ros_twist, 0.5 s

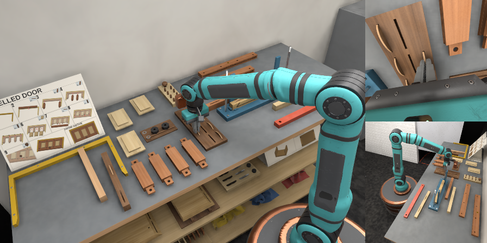R 578 290 30, 0 0 -100, -13 99 0, 3. Base. Camera -309 616 915, 72 -22 -66, -35 -93 -8

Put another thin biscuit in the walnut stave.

twist: {linear: {x: -0.021, y: 0.038, z: 0.080}, angular: {x: 0.00, y: 0.00, z: 0.00}}
gripper: {position: 0.000}
cmd_vel: {linear: {x: 0.000, y: 0.000}, angular: {z: 0.000}}
